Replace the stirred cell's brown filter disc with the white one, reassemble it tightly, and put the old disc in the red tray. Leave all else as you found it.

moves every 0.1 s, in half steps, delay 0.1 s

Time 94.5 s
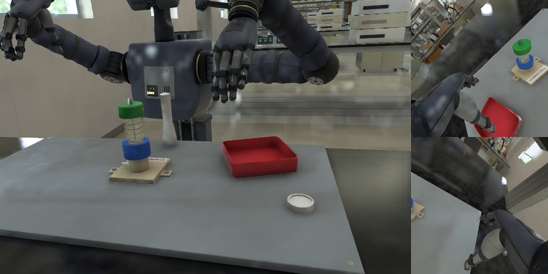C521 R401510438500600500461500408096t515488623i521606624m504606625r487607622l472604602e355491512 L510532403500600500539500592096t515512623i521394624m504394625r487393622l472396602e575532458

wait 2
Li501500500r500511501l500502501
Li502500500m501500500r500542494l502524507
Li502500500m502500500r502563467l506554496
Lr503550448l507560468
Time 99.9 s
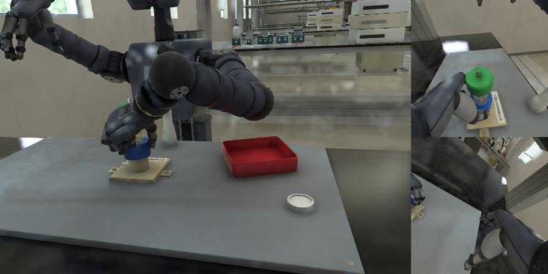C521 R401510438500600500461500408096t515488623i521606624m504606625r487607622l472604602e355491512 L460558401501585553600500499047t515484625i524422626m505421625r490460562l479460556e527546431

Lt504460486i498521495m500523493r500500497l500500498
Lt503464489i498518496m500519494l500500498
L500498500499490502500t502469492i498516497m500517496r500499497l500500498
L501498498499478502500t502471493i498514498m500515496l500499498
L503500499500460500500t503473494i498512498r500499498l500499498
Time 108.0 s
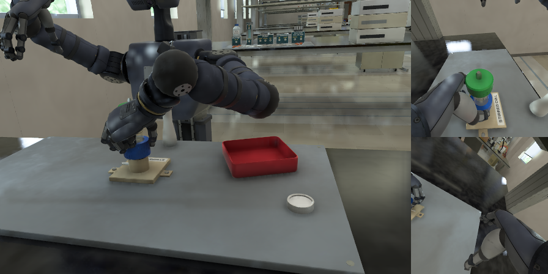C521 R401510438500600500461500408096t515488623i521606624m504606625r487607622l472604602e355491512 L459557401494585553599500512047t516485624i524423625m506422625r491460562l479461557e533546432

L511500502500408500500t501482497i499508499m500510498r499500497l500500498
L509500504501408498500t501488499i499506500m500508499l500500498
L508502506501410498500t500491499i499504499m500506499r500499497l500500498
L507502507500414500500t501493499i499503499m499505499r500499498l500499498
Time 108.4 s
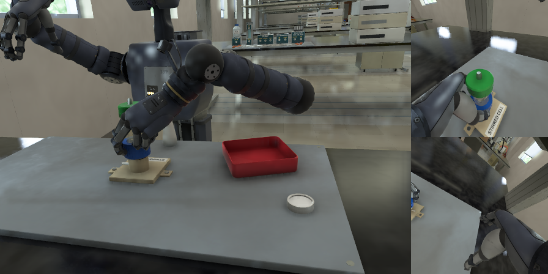C521 R401510438500600500461500408096t515488623i521606624m504606625r487607622l472604602e355491512 L460557401460585534564499577049t515486624i524422626m507421626r490460559l479461553e560545444

L505502511500416500500i499504499m499506499l500499499e523496516
L503502509500416500500t501489499i499507499m499510498r499498499e495508497
L503502509500416500500t502484498i498511499m499514497l500499500
L500500510500416500500t502483498m500513497
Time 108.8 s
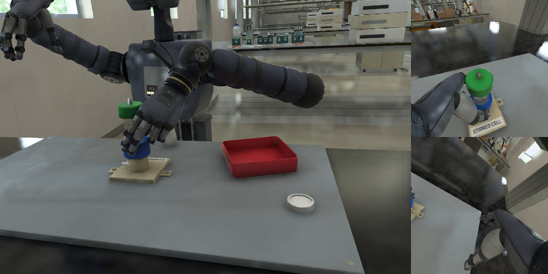C521 R401510437500600500461500408096t515488623i521606624m504606625r487607622l472604602e355491512 L460557401447585504506500600049t516485624i524421625m507421625r490458557l478459552e560545444

L502500508500432500500t500493499i499504499m500505499r500501500
L500500507500456500500t499501500i500499500m500499500l500501500
L501500506501476498500t499502500i500497500m500497500
Lt500503500i500497500m500497500
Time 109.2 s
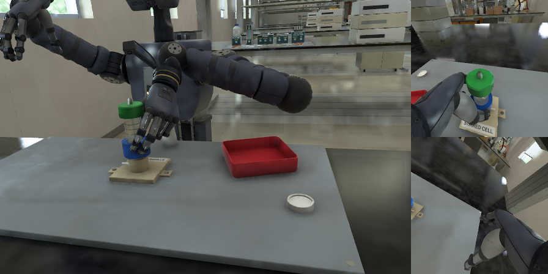C521 R400510437500600500461500408096t515488623i521606624m504606625r487607622l472604602e355491512 L460557401449584482466500594050t516486624i524421625m507420625r490458557l478459552e552545440

Lt500504500i500496500m500496500
Lt500505500i500496500r500500503l501501502
Lr500501503l501502503
Lt499502500i500499500l501501505
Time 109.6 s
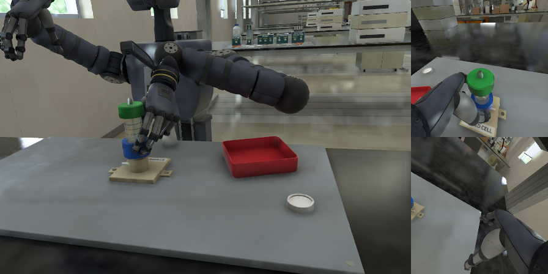C521 R401510438500600500461500408096t515488623i521606624m504606625r487607622l472604602e355491512 L460557402451585480463500593061t516491624i524415625m507415625r490459558l478460553e550545439

L500498500500510500500r500501505
L501500498500524500500r500500505
L502502494500546500500l501500502
L503502492500570500500r500500502
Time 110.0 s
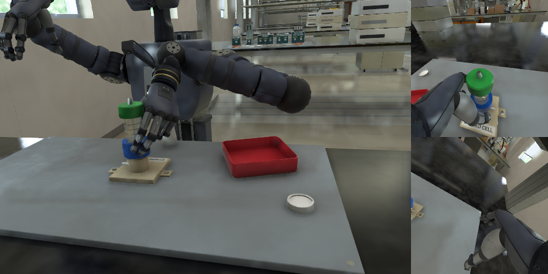C521 R401510438500600500461500408096t515488623i521606624m504606625r487607622l472604602e355491512 L460557402449585487475500597062t515492624i524414625m507415625r490460564l479461558e555546442

L503500492502582501500r500500502l500500502
L501498491502586501500
L497498491499586502500
L494498491498586503500
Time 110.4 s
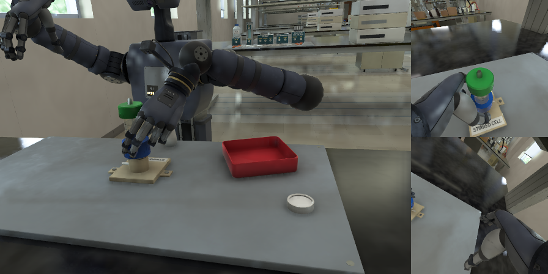C521 R401510438500600500461500408096t515488623i521606624m504606625r487607622l472604602e355491512 L461557401451585519535499594062t515492624i524414625m507415625r490460566l478461560e561547446

L493498493501588503500
L493498493499590502500e427506458
L492498494499592502500e409494452
L491500496500592500500t500499500i500501500m499501500e389486450
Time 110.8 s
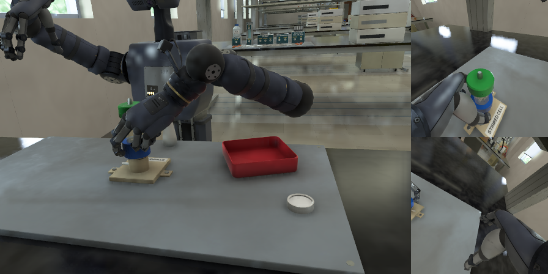C521 R401510437500600500461500408096t515488623i521606624m504606625r487607622l472604602e355491512 L460557400472585546585500552062t515492624i524414625m507415625r490460566l478461560e546548437

L489500498498590499500t500495500i500505500m499505500
L490500500497586501500m500505500
L493498503500570500500t500495500i500505500m500505500
L497498501500546500500t500496500i500505500m500505500
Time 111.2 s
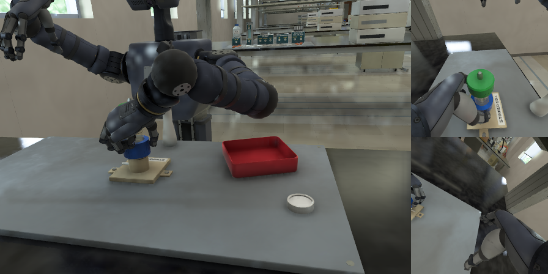C521 R401510437500600500461500408096t515488623i521606624m504606625r487607622l472604602e355491512 L459557400505585553599500489055t515489624i524419625m506419626r490460566l478461560e521542430

L500500500498516499500t500494500i499503500m500503499r500500499l501500499
L504502498498490499500t501480497i499508499m500508498r500500497l501499498
L507502497498460499500t502466493i499513498m500513496l501500497
L508502498498434499500t502466491i499515497m499515495r500500497l501500497
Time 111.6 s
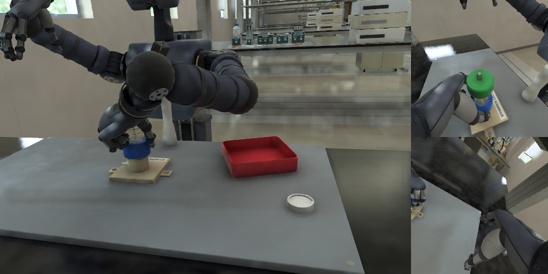C521 R401510438500600500461500408096t515488623i521606624m504606625r487607622l472604602e355491512 L459557401509585552599500483049t515486624i524422625m506422625r490460564l479461558e523543430

L510500500500418500500t502468492i498516497m499517495r500500497e624532531
L510500500500410500500t502473494i498514498m499514497r500500497l501500497e626522543
L509502501500408500500t502477495i498512498m500512497r500500497e619510550
L509502504500408500500t501481497i499509499m500510498r500500497l500500498e606494551
